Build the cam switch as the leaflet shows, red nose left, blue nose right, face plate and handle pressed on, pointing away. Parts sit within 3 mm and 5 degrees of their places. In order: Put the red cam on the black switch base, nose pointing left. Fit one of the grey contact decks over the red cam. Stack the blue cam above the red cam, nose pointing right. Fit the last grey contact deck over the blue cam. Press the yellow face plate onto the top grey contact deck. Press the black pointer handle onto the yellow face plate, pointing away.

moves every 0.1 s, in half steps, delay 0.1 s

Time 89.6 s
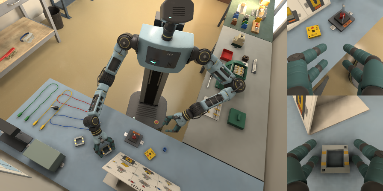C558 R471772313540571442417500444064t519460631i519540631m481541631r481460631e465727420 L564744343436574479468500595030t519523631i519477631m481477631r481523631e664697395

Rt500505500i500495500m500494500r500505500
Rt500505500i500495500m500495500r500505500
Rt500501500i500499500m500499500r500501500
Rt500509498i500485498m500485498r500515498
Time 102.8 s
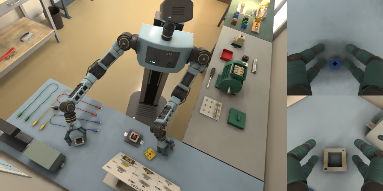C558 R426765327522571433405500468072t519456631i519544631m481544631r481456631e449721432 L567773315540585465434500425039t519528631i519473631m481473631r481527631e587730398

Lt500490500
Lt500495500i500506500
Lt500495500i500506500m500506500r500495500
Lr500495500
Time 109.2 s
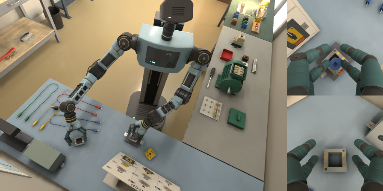C558 R426765327522571433405500468072t519456631i519544631m481544631r481456631e449721432 L510753334449585483469500595019t519517631i519482631m481483631r481518631e591729393

L504526501
L502534501
L502536501r500495500
L504536501m500503500
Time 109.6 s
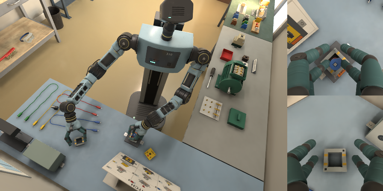C558 R426765327522571433405500468072t519456631i519544631m481544631r481456631e449721432 L510758334450585484469500595019t519517631i519482631m481483631r481518631e592730394

L504528501
L504520501r500495499
L502512501
Lr500495498
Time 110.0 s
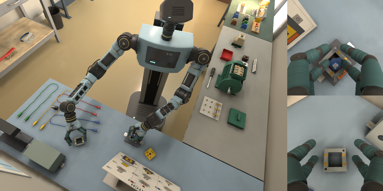C558 R426765327522571433405500468072t519456631i519544631m481544631r481456631e449721432 L510762334450585483469500595019t519517631i519482631m481482631r481518632e592730395

hold
Lm500503499
Lr500495498
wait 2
Lm500503498
Lt500506500i500495501m500498499r500500499
Lm500497499r500501499
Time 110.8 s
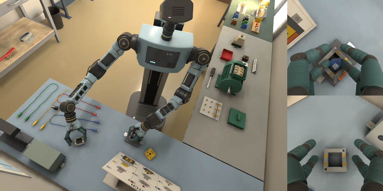C558 R426765327522571433405500468072t519456631i519544631m481544631r481456631e449721432 L510763333450585483469500595021t519519631i519481631m481482631r481518631e592730395

Li500496500m500496499r500502499
Lm500496500r500502499
L503496503r500502500
L503478503r500503501
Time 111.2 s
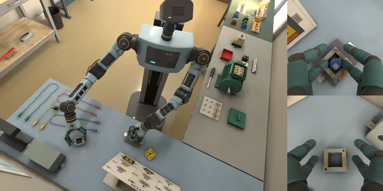C558 R426765327522571433405500468072t519456631i519544631m481544631r481456631e449721432 L510763333450585483469500595030t519523631i519477631m481478630r481521630e592730395

L505456504m500499501
L516428504499500502500e510492485
L533414508499500504500
L567416514497500507500
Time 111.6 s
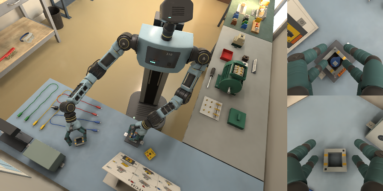C558 R426765327522571433405500468072t519456631i519544631m481544631r481456631e449721432 L512754334449584483469500595030t519523631i519477631m481477631r481523631e594730394

L597426521497500509500
L622442526498500512500
L634456529498502512500
L639468528498502512500
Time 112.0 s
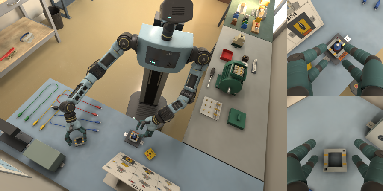C558 R426765327523571433405500468072t519456631i519544631m481544631r481456631e449721432 L528743337444581481468500595030t519523631i519477631m481477631r481523631e605734397

L641478529497502509500
L634486529497500509500
L626494528497500509500
L611500524497500507500
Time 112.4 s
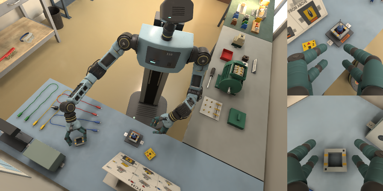C558 R426765327523571433405500468072t519456631i519544631m481544631r481456631e449721432 L549741341439577480469500595030t519523631i519477631m481477631r481523631e620738406

L597508521497500507500
L575516515
L555522512
L533518508
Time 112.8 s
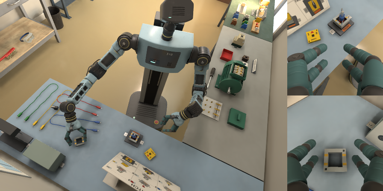C558 R426765327522571433405500468072t519456631i519544631m481544631r481456631e449721432 L562742343437574479469500595030t519523631i519477631m481477631r481523631e628739413

L518510504
hold
hold
hold
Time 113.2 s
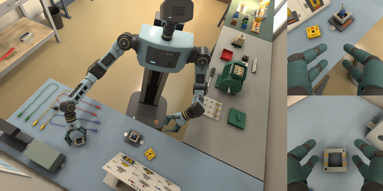C558 R426765327522571433405500468072t519456631i519544631m481544631r481456631e449721432 L564744343437575479469500595030t519523631i519477631m481477631r481523631e630739415

R501510503
R501522503
R504532501
R504534501
R504530501
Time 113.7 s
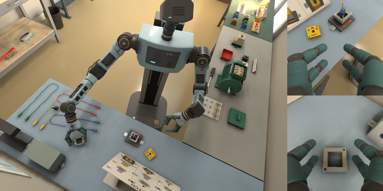C558 R426768327522571433405500468072t519456631i519544631m481544631r481456631e450722431 L564744343437575479469500595030t519523631i519477631m481477631r481523631e630739415

R501524503
hold
hold
hold
